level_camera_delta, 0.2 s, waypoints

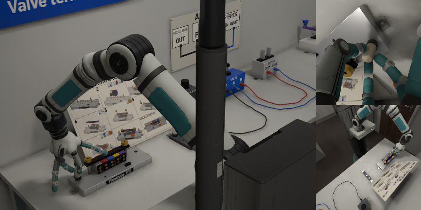R -309 863 1249, 22 97 9, -64 8 77, 20, tips 0 -18 147, 103 -33 137, 11 15 146, -11 15 146, -105 -34 136. Base. Camera 935, -2 45 89, 100 3 0

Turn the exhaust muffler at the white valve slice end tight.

R500500500500445500502t500500499i499500501m501500500r499501500l500500500 B500500500
